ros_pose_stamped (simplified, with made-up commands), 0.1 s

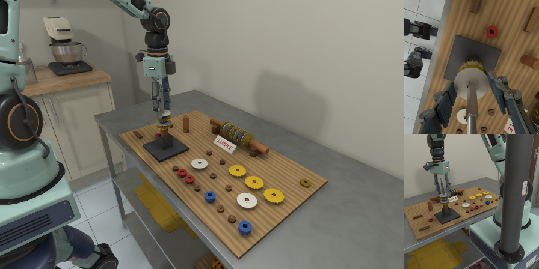R 445 120 181, 0 0 -100, 83 56 0, 55. Base. Camera 92 -548 510, 54 68 -50, 79 -62 1
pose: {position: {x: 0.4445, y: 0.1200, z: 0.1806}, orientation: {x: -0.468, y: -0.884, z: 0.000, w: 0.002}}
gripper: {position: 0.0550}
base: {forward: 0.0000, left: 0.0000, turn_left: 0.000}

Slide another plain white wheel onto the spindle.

pose: {position: {x: 0.4448, y: 0.1199, z: 0.1812}, orientation: {x: -0.467, y: -0.884, z: 0.000, w: 0.002}}
gripper: {position: 0.0672}
base: {forward: -0.0001, left: 0.0000, turn_left: 0.000}
